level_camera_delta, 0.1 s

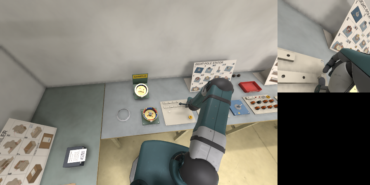R 454 933 515, 3 100 6, 47 -7 88, 7, tips 17 31 107, 18 63 108, 6 44 74. Base. Head 14 55. Camera 1758, 0 82 57, 100 0 0

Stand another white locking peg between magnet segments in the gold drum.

R500500500500500500493t501505500i501495500m500500500 B500500500
